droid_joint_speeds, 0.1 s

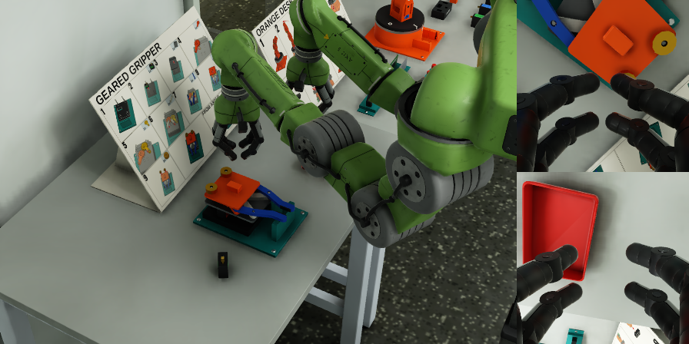R joints 10 -5 61 60 113 156 89, 510 -276 983, 0 0 -100, 97 23 0, 37, tips 18 -27 147, 18 26 147, -18 26 147, -18 -26 147. L joints -28 27 56 18 136 125 21, 569 -68 999, -1 0 -100, 80 60 -1, 7, tips 18 13 144, 18 -11 144, -18 -11 144, -18 10 144. Torso joints 781. Base. Camera -109 1068 2130, 36 -65 -67, -88 -48 0

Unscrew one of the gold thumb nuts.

[0.00, 0.01, -0.02, 0.01, 0.01, -0.01, 0.00, 0.69, 0.000, 0.000, 0.000, 0.000, 0.000, 0.000, 0.000, 0.000, 0.000, 0.000, 0.000, 0.000, 0.01, 0.18, -0.23, -0.06, 0.02, -0.09, -2.09, 0.85, 0.000, 0.000, 0.000, 0.000, 0.000, 0.000, 0.000, 0.000, 0.000, 0.000, 0.000, 0.000, 0.003, 0.000, 0.000, 0.00]
